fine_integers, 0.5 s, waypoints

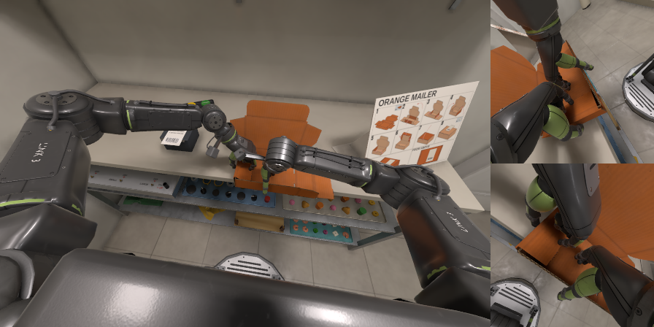R 394 -23 890, -30 0 -95, 95 2 -30, 79, tips 17 8 128, 14 106 123, 2 98 123, -13 105 122, -28 104 102. L 439 70 911, -1 11 -99, -5 99 11, 29, tips 15 -16 125, 15 -78 126, 7 -44 74, -10 -40 66, -22 -39 60. Base. Head 8 54. Camera 92 10 1409, 59 8 -80, 14 -99 0
39395,-2261,89049,-20405,-20760,3176,7915,1686,802,12762,1445,10611,12337,155,9822,12323,-1295,10540,12158,-2828,10421,10233,43873,6991,91115,815,-31326,-1743,2921,1540,-1641,12450,1517,-7765,12576,651,-4358,7407,-987,-3994,6610,-2150,-3889,5957,0,0,0,1406,9353

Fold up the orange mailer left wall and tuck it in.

38543,-2362,87363,-19971,-20444,3848,7802,1741,856,12784,1697,10512,12436,252,10038,12398,-1227,10659,12198,-2801,10405,10259,44027,7678,90099,-266,-30941,-5450,2900,1529,-1532,12451,1528,-7744,12494,649,-4359,7417,-998,-4011,6643,-2109,-3902,5959,-4,-4,-5,1404,9351
